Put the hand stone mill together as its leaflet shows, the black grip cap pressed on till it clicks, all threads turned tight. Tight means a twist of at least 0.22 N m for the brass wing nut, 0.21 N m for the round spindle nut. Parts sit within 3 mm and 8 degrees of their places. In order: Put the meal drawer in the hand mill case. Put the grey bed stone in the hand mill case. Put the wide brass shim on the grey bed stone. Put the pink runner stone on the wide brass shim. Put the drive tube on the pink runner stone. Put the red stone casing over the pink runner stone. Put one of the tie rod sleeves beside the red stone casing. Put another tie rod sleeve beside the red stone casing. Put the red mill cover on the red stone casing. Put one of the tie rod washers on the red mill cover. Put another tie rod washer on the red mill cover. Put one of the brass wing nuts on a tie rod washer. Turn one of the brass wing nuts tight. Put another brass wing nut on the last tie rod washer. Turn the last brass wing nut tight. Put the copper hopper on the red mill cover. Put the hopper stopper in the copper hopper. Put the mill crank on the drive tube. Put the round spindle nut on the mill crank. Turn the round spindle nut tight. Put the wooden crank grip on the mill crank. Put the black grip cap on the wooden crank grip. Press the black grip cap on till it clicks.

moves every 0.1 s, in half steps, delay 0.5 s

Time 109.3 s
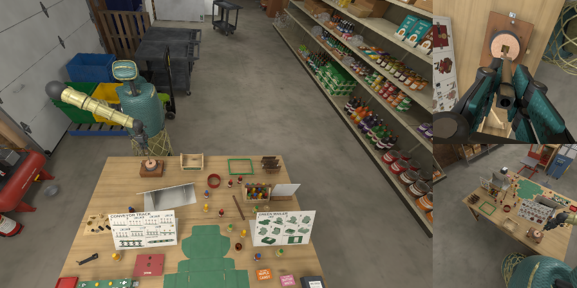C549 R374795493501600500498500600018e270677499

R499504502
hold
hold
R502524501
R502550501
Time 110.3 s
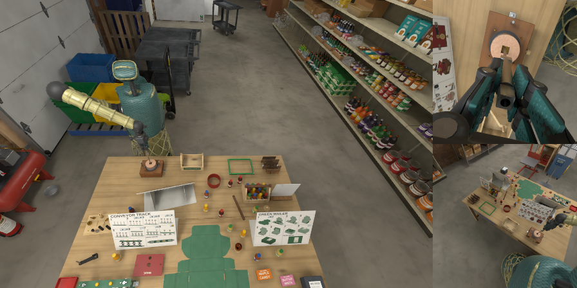C549 R374801494501600500498500600018e275678497

R500552500
R498528501
hold
hold
R500498500
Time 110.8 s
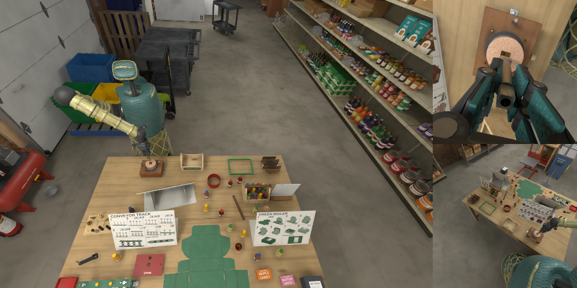C549 R374821493501600500498500600018e287682491

hold
R500502500500498500500
R502504501500496500500
R502504501500496500500
R502504501
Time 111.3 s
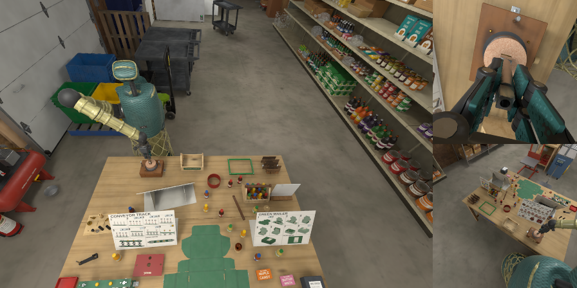C549 R374827493501600500498500600017e290683490

R500504500
R500506500
R500506500
R500506500
R500506500
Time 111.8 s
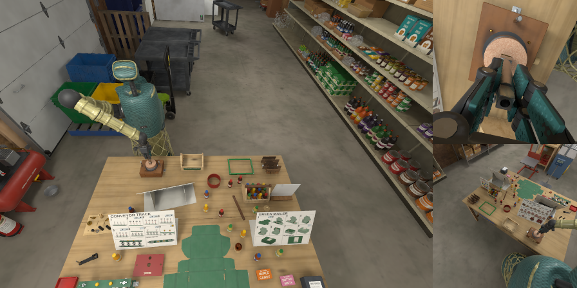C549 R374828493501600500495500600017e290684489

R499506502
hold
R502504501
hold
hold
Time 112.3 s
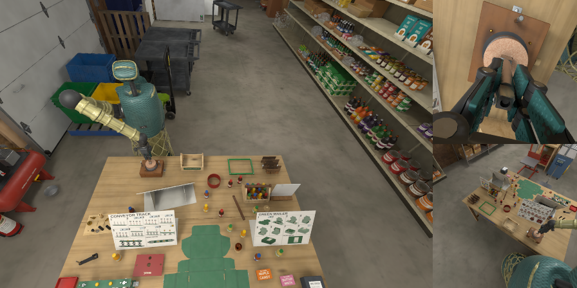C549 R374829493501600500495500600017e292684488

R500510500
R500520500
R500520500
R500516500500500500514
hold
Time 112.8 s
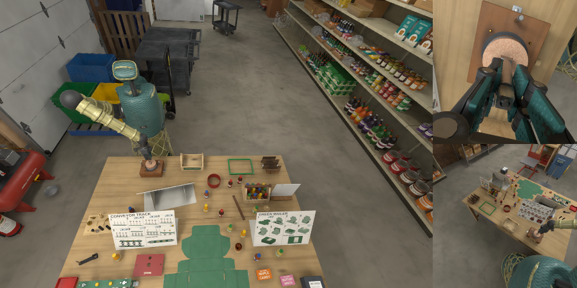C549 R374830493501600500495500600017e292684488

hold
hold
hold
hold
R500482500e481498501
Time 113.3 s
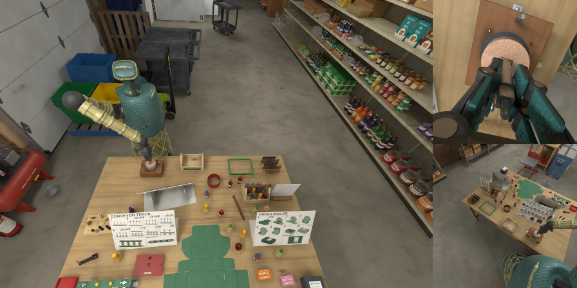C549 R374834493501600500495500600018e296685487

R500464500e467492506
R500452500e462488513
R501450502e461488515
R502450501e461488515
R500450500e463488513
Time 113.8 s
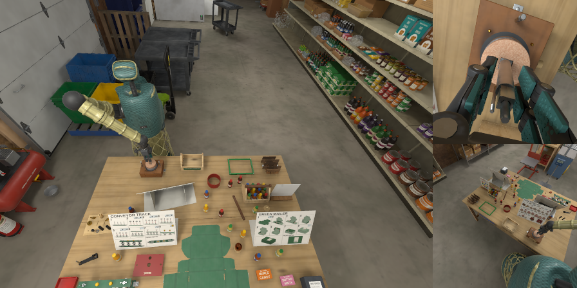C549 R374833493501600500495500600032e295685488

R500448500e463488515
R500446500e465488516
R502450501e467490514
R502456501
R502474501
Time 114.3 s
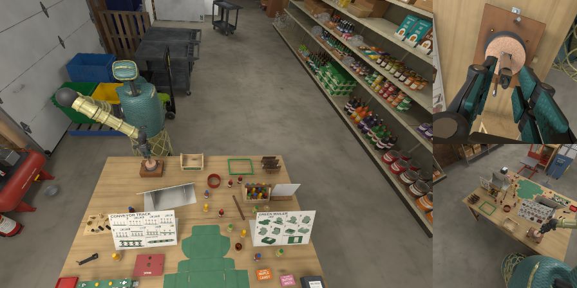C549 R374821493501600500495500600032e286683491

hold
hold
hold
hold
R500500500 B500500501
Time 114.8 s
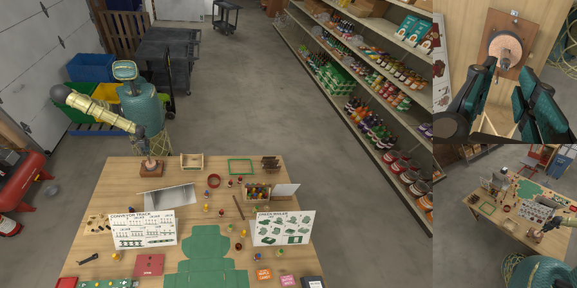C549 R374808493501600500495500600032e277679495

B500500510
B500500527
R504500501 B500500544
B500500555
R504500501 B500500560
B500500558
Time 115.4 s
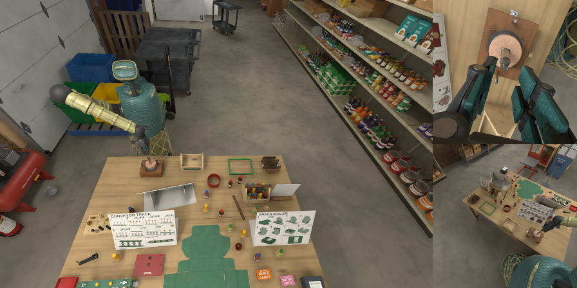C549 R374808493501600500495500600032e277679495

B500500547
B500500531
B500500513
R496500499
hold
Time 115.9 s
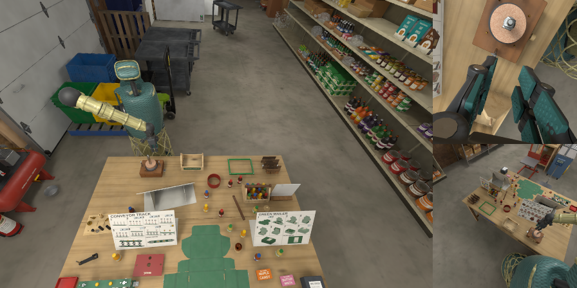C549 R395808502501600500477500597032e302679485

hold
hold
hold
hold
R517506492500504500496
